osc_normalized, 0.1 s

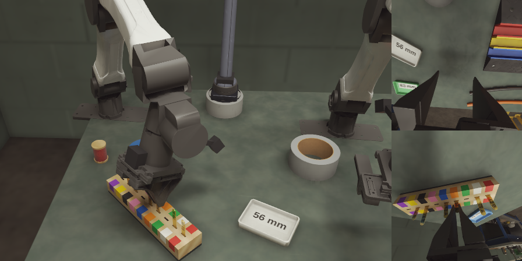R 417 -87 63, 29 -24 -93, 64 77 0, 9. L 399 294 116, -1 -3 -100, 5 100 -3, 75. Camera 906 45 583, -80 -11 -59, -14 99 0

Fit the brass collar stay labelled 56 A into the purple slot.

[0.000, 0.000, 0.000, 0.002, -0.004, 0.000, 0.92, 0.000, 0.000, 0.000, 0.000, 0.000, 0.000, -1.00]
